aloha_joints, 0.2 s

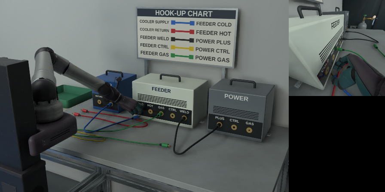R joints -43 76 -54 90 8 12 126, 676 -55 879, 62 -1 -79, -1 -100 0, 24, tips 15 27 124, 24 66 126, 6 67 125, -10 40 66, -22 39 59. Torso joints 734. Base. Camera -831 -997 1547, 82 48 -31, 50 -86 -2
[-0.757, 1.332, -0.948, 1.577, 0.147, 0.209, 2.199, 0.25, 0.015, 0.027, 0.124, 0.024, 0.066, 0.126, 0.006, 0.067, 0.125, -0.010, 0.040, 0.066, -0.022, 0.039, 0.059, 0.734, 0.000, 0.000, 0.000]

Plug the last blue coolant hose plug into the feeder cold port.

[-0.794, 1.308, -0.952, 1.658, 0.150, 0.171, 2.197, 0.26, 0.015, 0.027, 0.124, 0.024, 0.067, 0.126, 0.006, 0.066, 0.125, -0.010, 0.040, 0.066, -0.022, 0.039, 0.058, 0.734, 0.000, 0.000, 0.000]
